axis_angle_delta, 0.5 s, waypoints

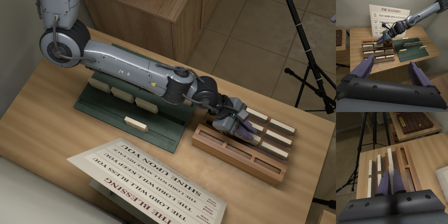R 533 -153 151, 70 26 -67, 34 -94 -1, 13. L 438 115 407, -5 -78 -63, -100 2 5, 94. Base. Camera 587 -453 998, -30 19 -94, 66 75 -6

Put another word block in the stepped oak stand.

right position: -0.1 0.0 -0.8; gripper: 0.0
base: 0.0 0.0 0.0
